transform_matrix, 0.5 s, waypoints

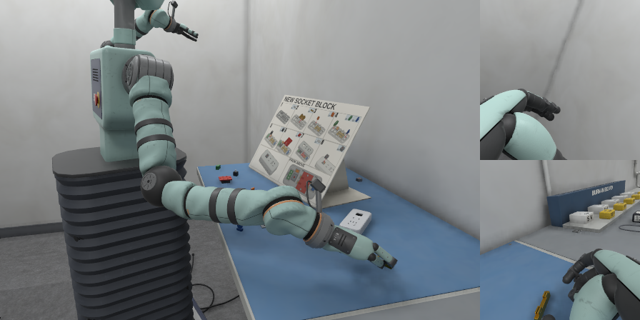R 293 -765 26, 79 8 -60, 10 -99 0, 29, tips 13 11 91, 13 67 91, 5 37 62. L 403 355 498, 84 -33 -42, -34 -94 7, 81, tips 13 10 103, 18 -89 104, 3 -89 105. Base. Camera -195 -1121 373, 47 84 -28, 87 -49 -1
right matrix: 0.598 0.101 0.795 0.293 0.062 -0.995 0.080 -0.765 0.799 0.002 -0.602 0.026; gripper: 0.029; thumb: 0.013 0.011 0.091; index: 0.013 0.067 0.091; middle: 0.005 0.037 0.062
left matrix: 0.420 -0.336 0.843 0.403 -0.086 -0.940 -0.331 0.355 0.904 0.067 -0.423 0.498; gripper: 0.081; thumb: 0.013 0.010 0.103; index: 0.018 -0.089 0.104; middle: 0.003 -0.089 0.105
base: 0.000 0.000 0.000

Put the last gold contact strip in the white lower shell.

right matrix: 0.664 0.127 0.737 0.301 0.087 -0.992 0.093 -0.766 0.743 0.003 -0.669 0.025; gripper: 0.030; thumb: 0.013 0.010 0.090; index: 0.013 0.068 0.092
left matrix: 0.422 -0.335 0.842 0.403 -0.086 -0.940 -0.331 0.354 0.903 0.068 -0.425 0.498
